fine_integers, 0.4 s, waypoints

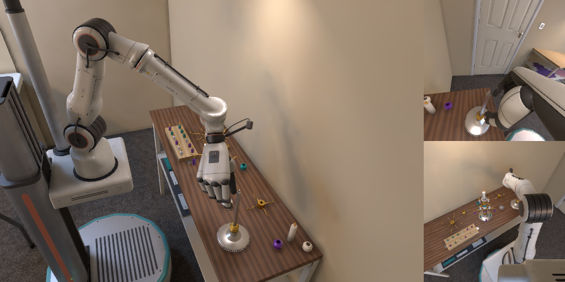R 482 -379 218, 26 -18 -95, -56 -83 1, 30, tips 22 31 176, 22 102 178, 8 61 105, -14 57 94, -30 56 84. Base. Camera 170 -952 945, 30 74 -60, 93 -36 3
48238,-37919,21844,28752,-8721,4598,2978,2155,3081,17631,2165,10248,17759,847,6131,10479,-1393,5735,9388,-3011,5569,8418,0,0,0

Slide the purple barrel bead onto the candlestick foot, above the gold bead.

52937,-41153,25908,28784,-8717,4477,2899,2168,3081,17632,2142,10222,17753,927,6182,10396,-1398,5740,9264,-3048,5583,8385,31,-19,-6
